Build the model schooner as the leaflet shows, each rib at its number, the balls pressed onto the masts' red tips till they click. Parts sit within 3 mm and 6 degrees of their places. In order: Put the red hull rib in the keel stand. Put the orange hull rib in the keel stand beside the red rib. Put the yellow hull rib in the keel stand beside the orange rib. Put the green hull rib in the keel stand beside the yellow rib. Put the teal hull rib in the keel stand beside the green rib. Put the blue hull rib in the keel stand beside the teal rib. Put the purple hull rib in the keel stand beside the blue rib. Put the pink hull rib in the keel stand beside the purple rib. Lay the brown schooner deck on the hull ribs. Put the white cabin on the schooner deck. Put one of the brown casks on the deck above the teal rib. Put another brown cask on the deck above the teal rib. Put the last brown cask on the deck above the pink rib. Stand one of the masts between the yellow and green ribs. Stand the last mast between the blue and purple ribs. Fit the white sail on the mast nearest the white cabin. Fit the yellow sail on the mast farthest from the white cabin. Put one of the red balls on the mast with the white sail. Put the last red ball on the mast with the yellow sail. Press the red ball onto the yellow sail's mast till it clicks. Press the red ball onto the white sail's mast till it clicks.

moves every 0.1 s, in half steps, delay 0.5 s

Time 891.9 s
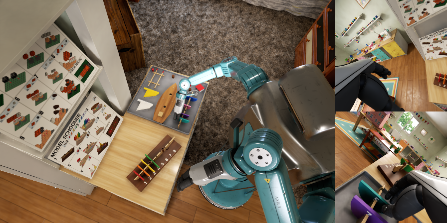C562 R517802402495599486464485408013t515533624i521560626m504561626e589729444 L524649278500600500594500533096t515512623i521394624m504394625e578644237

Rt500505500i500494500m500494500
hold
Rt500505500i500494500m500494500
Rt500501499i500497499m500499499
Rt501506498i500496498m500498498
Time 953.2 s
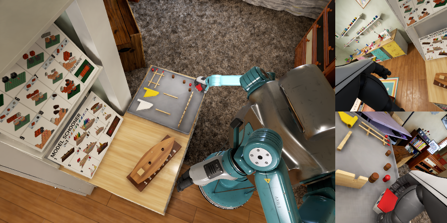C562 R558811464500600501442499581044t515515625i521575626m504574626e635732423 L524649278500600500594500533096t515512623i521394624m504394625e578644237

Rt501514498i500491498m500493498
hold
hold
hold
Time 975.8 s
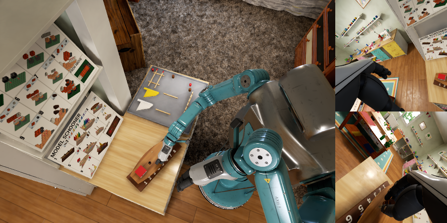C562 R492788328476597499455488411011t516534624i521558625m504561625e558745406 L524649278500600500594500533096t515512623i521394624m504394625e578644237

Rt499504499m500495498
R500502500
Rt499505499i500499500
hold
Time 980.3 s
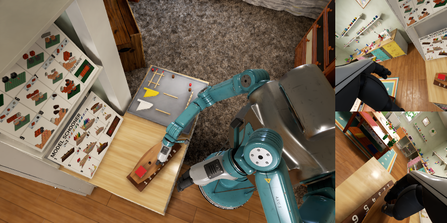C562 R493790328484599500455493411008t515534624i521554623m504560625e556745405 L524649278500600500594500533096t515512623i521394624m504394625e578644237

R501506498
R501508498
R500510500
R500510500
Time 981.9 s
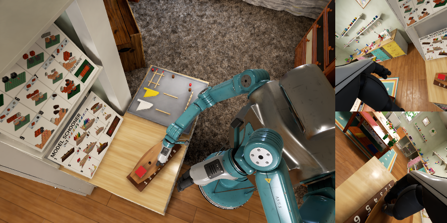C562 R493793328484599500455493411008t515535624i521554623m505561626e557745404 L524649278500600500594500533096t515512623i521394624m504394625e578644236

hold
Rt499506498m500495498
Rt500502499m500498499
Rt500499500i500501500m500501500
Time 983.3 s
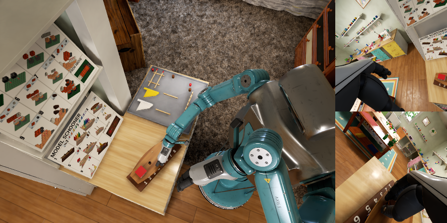C562 R493792328484599500455493411014t516532624i521557623m504563625e557745404 L524649278500600500594500533096t515512623i521394624m504394625e578644237

R500500500
R500498500t499499501
Rt499500501
R499498502t500502500
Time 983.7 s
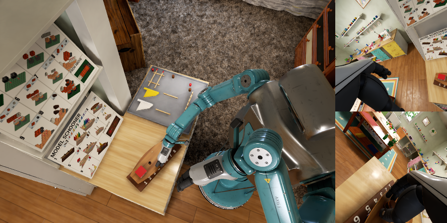C562 R493792328484599500455493411028t515524624i521567625m504568625e557745404 L524649278500600500594500533096t515512623i521394624m504394625e578644237

R499498502t500503500
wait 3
Ri500501500m500501500
hold
hold
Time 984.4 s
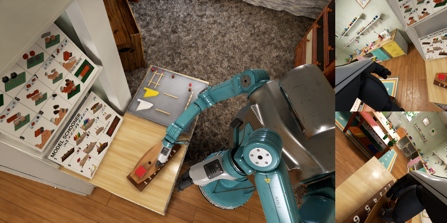C562 R493792328484599500455493411028t515525624i521567625m504568625e557745404 L524649278500600500594500533096t515512623i521394624m504394625e578644237

hold
R500496500
R500478500e501502498
R501458503
R503446523
R500444549
R501462580
R500482600499498497500
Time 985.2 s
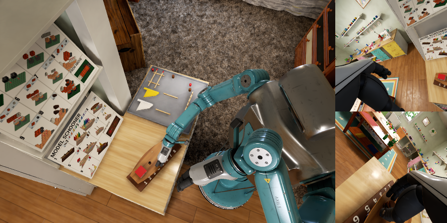C562 R493791328484599500455493411028t515526625i521568625m504568625e557745404 L524649278500600500594500533096t515512623i521394624m504394625e578644237

R502498609
R502504611500498496500
R502508611500498496500
R501510610500498496500
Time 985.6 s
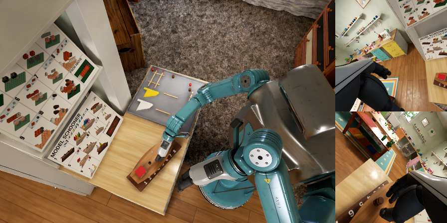C562 R493780335483599500455492411028t515526625i521568625m504568625e556743409 L524649278500600500594500533096t515512623i521394624m504394625e578644237

R502512611502498497500
R507510612503498495500e529452557
R513510609501496494500
R519512607
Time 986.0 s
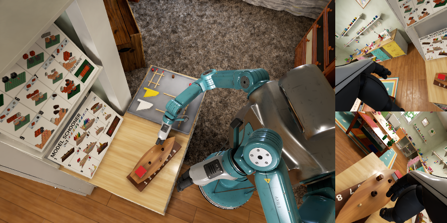C562 R493780355485599500456493411028t515526625i521568625m504568625e560735427 L524649278500600500594500533096t515512623i521394624m504394625e578644237

R526512607500498496500
R533512607500498496500
R540512604500498496500e542470528
R545512600501498494500e549482520
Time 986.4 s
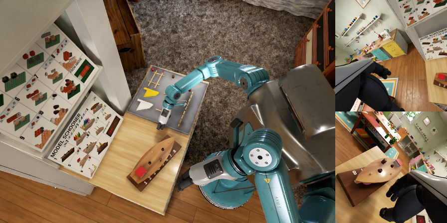C562 R494781381488599500457495410028t515526625i521568625m504568625e566725441 L524649278500600500594500533096t515512623i521394624m504394625e578644237

R551512597501498494500
R558512594500498496500
R563512592502496497500
R567512590503496495500
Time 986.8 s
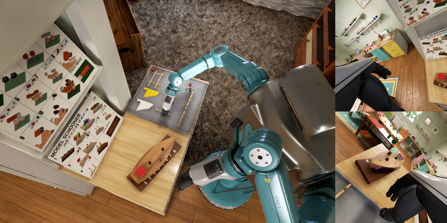C562 R499783401491600500458496409028t515526625i521568625m504568625e573715450 L524649278500600500594500533096t515512623i521394624m504394625e578644237

R569512586501498494500
R568514584500498496500
R568518584500498496500
R568524584501498494500e523498500
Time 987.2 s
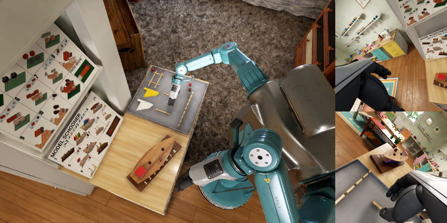C562 R509786422494600499459497409028t515526625i521568625m504568625e585712454 L524649278500600500594500533096t515512623i521394624m504394625e578644236

R566534580e512502500
R559544573502498497500
R542550551
R525548529501498498500
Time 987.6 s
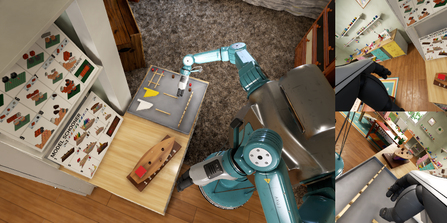C562 R525788443496600500462498408028t515526625i521568625m504568625e596713454 L524649278500600500594500533096t515512623i521394624m504394625e578644237

R510532511
R502512504
hold
hold
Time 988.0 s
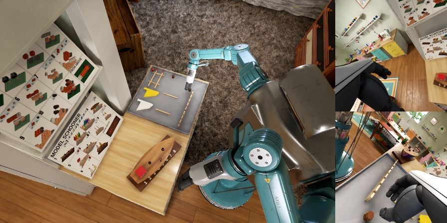C562 R537795457499600500463500407028t515526625i521568625m504568625e599714454 L524649278500600500594500533096t515512623i521394624m504394625e578644237

hold
R499508502
R501516503501502498500
R501522503
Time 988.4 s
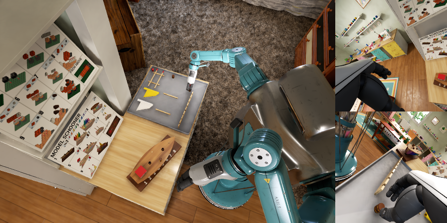C562 R541801461499600500463500407028t515526625i521568625m504568625e597718452 L524649278500600500594500533096t515512623i521394624m504394625e578644237

R501524503
R500526500
R500524500
R500520500
R500512500
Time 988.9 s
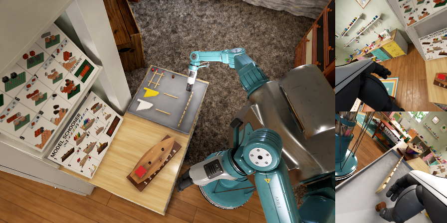C562 R541803462500600501463501407028t515526625i521568625m504568625e596719451 L524649278500600500594500533096t515512623i521394624m504394625e578644237

R500506500
hold
hold
hold
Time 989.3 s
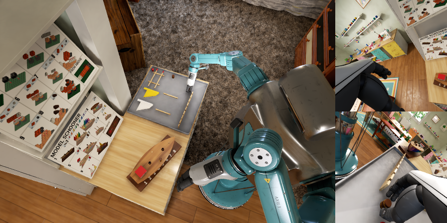C562 R541809462500600501462501407028t515526625i521568625m504568625e593722449 L524649278500600500594500533096t515512623i521394624m504394625e578644237

Rt500506500i500496500m500495500
hold
Rt500506500i500496500
Rt500505500i500496500m500495500
Rt500505500i500496500m500495500
Rt500505500i500496500m500495500
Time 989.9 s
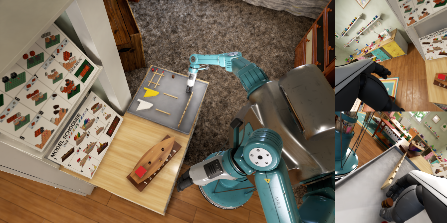C562 R541810462500600501463501407028t515526625i521568625m504568625e592723449 L524649278500600500594500533096t515512623i521394624m504394625e578644237

Rt500500499i500498500m500501499
Rt500505498m500499499
Rt501510497i500496499m500497499
Ri500496498m500496499
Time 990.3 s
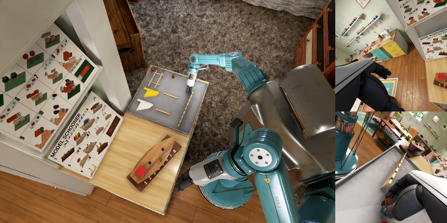C562 R541810462500600501462501407016t515532625i521563625m504563625e592723449 L524649278500600500594500533096t515512623i521394624m504394625e578644237

Rt500507498
hold
hold
Ri499497499
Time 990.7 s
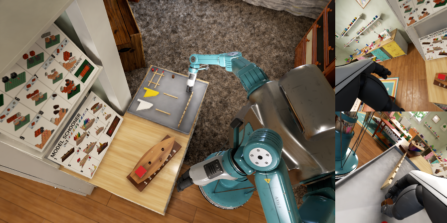C562 R541810462500600501462501407014t515533625i521561626m504562625e592723449 L524649278500600500594500533096t515512623i521394624m504394625e578644237

hold
hold
hold
hold
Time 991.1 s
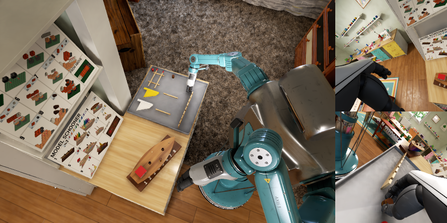C562 R541810462500600501462501407012t515534624i521561625m504562625e592723449 L524649278500600500594500533096t515512623i521394624m504394625e578644237

hold
hold
R499484497
R495458492500498500500
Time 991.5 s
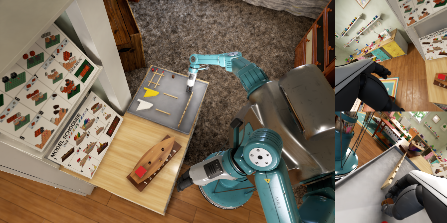C562 R541810462500600501462501407012t515534624i521561625m504561625e592723449 L524649278500600500594500533096t515512623i521394624m504394625e578644237

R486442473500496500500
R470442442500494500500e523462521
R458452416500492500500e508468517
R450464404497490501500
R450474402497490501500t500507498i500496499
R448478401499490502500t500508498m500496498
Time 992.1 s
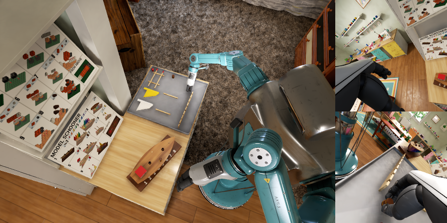C562 R540806461500600501463501407012t515534624i521561625m504561625e594721450 L524649278500600500594500533096t515512623i521394624m504394625e578644237

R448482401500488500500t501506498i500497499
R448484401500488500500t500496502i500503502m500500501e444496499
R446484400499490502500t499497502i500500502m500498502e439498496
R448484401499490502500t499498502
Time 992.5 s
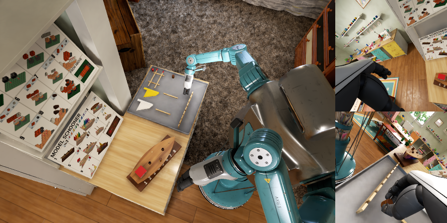C562 R533796446500600501468501405012t515535624i521561625m504562625e597715454 L524649278500600500594500533096t515512623i521394624m504394625e578644237

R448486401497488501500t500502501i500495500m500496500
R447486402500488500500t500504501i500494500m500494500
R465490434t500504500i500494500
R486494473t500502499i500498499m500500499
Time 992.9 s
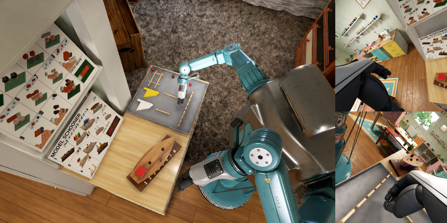C562 R523792427500600502475502403000t516543622i521557623m504558624e588714454 L524649278500600500594500533096t515512623i521394624m504394625e578644237

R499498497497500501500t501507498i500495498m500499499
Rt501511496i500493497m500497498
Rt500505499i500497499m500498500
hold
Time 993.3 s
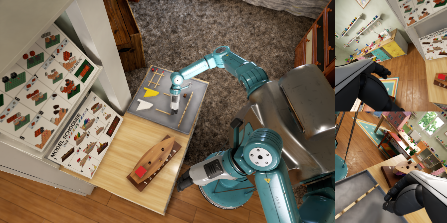C562 R511789403500600502484502401000t515541625i521555626m504554625e574717450 L524649278500600500594500533096t515512623i521394624m504394625e578644237

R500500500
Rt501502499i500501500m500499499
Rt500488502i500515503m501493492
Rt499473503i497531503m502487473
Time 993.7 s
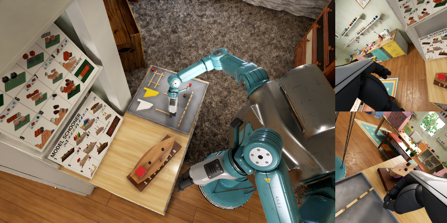C562 R509788400500600501485501401000t515544624i521553625m504552625e572718448 L524649278500600500594500533096t515512623i521394624m504394625e578644237

Rt499454501i496543500m502491458
Rt502463500i496538496m501500460
Rt501470496i496523495
Rt501483496m500503492
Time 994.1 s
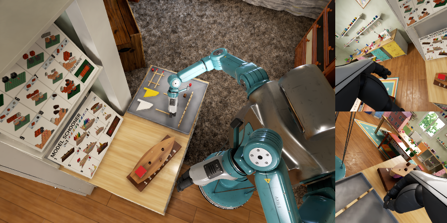C562 R509788400500600501485501401000t515543624i521554626m504551625e572718448 L524649278500600500594500533096t515512623i521394624m504394625e578644237

Rm500501498
hold
Rt500503501i500499500
R501486503t500509501i500494501
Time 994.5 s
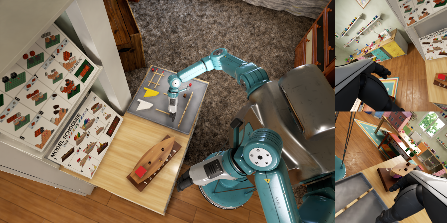C562 R509788400500600501485501401048t514505627i518596627m506540583e572718448 L524649278500600500594500533096t515512623i521394624m504394625e578644237

R503466507498502499500t500511501i500489501
R509454520495510497500t500512500i500486501
R515448537490522494500t500511500i500486501
R517456545485530491500t500511500i500487500
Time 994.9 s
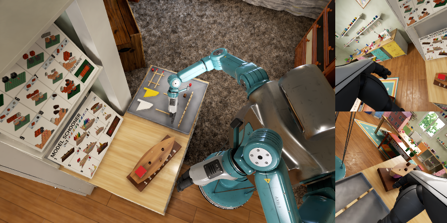C562 R509788400500600501485501401071t515488623i515605624m506544575e572718448 L524649278500600500594500533096t515512623i521394624m504394625e578644237

R517470545483532490500t500513500i500488500
R519482546483534490500t500512500i500489500
R519488546485534491500t500511500i500488500
R519492546483532490500t500509500i500489500
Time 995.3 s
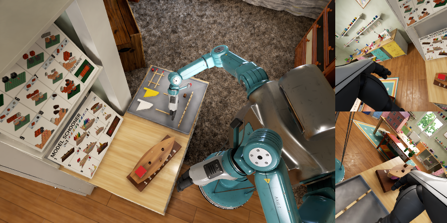C562 R510782402501600499482500402054t516500625i515594625m506544575e574714451 L524649278500600500594500533096t515512623i521394624m504394625e578644237

R519494546483532490500t500509500i500494500
R520496547484534488500t500499500
R520500547486532489500t500504499i500493499m500500498
R520502547485532491500t500500499i500499500m500500499
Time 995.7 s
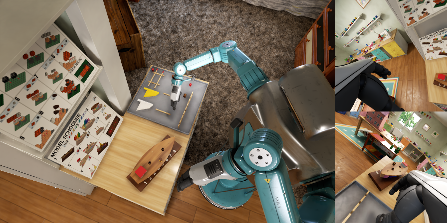C562 R514775411506599487460490409032t515514625i515578626m506544575e584711455 L524649278500600500594500533096t515512623i521394624m504394625e578644237

R519502546485534491500t500505499i500496499
R520506547483534490500t500501500i500502500m500500501
R519508546483532490500t500501500i500498499
R520514545483532490500t500504499i500495499m500500498e526506492
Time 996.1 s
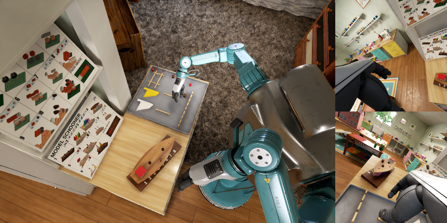C562 R518773420509596473438484423018t515523625i516569626m506544575e595714454 L524649278500600500594500533096t515512623i521394624m504394625e578644237

R520516545485532491500t501508499i501492498m500500497
R519522542485532491500m500500497
R517524541485534491500t499497501i499506501m500500502
R517530538485534491500m500500502
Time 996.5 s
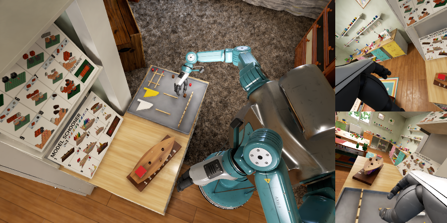C562 R522774430507591460420481442014t515525624i516566625m506543574e603716452 L524649278500600500594500533096t515512623i521394624m504394625e578644237

R514534534483532490500m500500502
R513538529483532490500m500500501
R512542526485534491500m500500501
R513546522485534491500
